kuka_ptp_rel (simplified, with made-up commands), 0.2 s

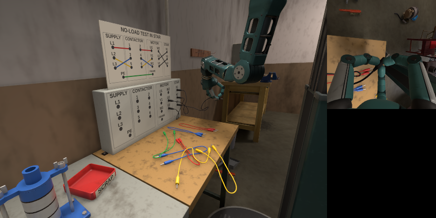R joints 36 3 104 -17 -77 156, 298 -288 174, -42 -32 -85, -86 43 27, 11, tips 0 -14 136, 11 6 135, -13 7 136. Torso joints 809. Base. Camera 45 667 381, 55 -79 -27, -82 -57 -4

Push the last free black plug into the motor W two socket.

PTP_REL {A1 -1.14, A2 -1.29, A3 3.52, A4 2.54, A5 -0.33, A6 -5.09}
GRIP(7.9)
